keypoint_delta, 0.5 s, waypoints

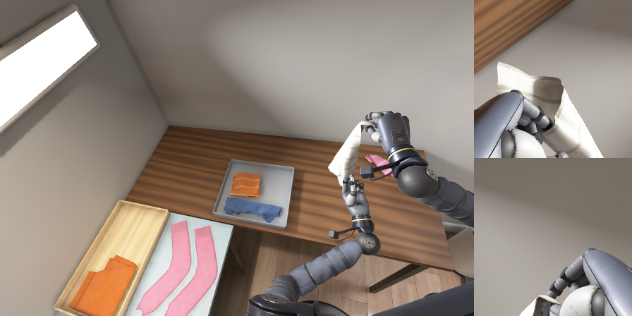R 313 520 499, -9 56 82, 6 -82 57, 0, tips 16 40 124, 16 54 125, 7 45 63, -10 43 56, -22 42 51. L 297 726 448, -1 -79 61, 1 -61 -79, 8, tips 15 -30 124, 15 -64 126, 6 -43 75, -10 -40 66, -22 -39 59. Base. Camera 972, -11 78 61, 99 14 0

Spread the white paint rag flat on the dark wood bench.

R500500500t503528487i506473485m500500500r500500500l500500500 L502504499499504506499495495t500496500i500506500m500499500r500500499l500500500 B500500500
